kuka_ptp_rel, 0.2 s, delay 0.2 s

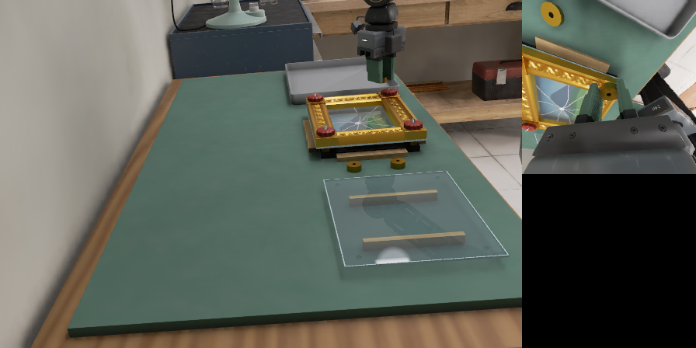R joints 12 18 104 0 58 -152, 486 -91 101, 0 0 -100, -64 -77 0, 25. Torso joints 431. Base. Camera 362 1163 448, 30 -86 -42, -95 -29 -8

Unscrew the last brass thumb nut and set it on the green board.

PTP_REL {A1 1.09, A2 4.42, A3 -2.75, A4 0.12, A5 -1.46, A6 9.19}
GRIP(0.5)
